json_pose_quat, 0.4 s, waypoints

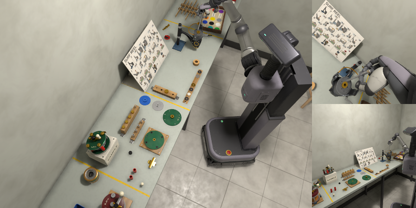R 339 -511 343, 6 11 -99, 86 -50 0, 6, tips 14 25 91, 15 49 92, 5 37 54, -8 35 48. Base. Camera 725 806 1515, -3 -50 -87, -100 6 0
{"arm": {"position": [0.339, -0.511, 0.343], "rotation": [0.032, -0.865, -0.497, -0.054], "gripper": 0.006, "thumb": [0.014, 0.025, 0.091], "index": [0.015, 0.049, 0.092], "middle": [0.005, 0.037, 0.054], "ring": [-0.008, 0.035, 0.048]}, "base": [0.000, 0.000, 0.000]}

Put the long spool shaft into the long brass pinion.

{"arm": {"position": [0.336, -0.523, 0.335], "rotation": [0.031, -0.861, -0.505, -0.054], "gripper": 0.000, "thumb": [0.015, 0.029, 0.089], "index": [0.015, 0.046, 0.090], "ring": [-0.008, 0.036, 0.048]}, "base": [0.000, 0.000, -0.001]}
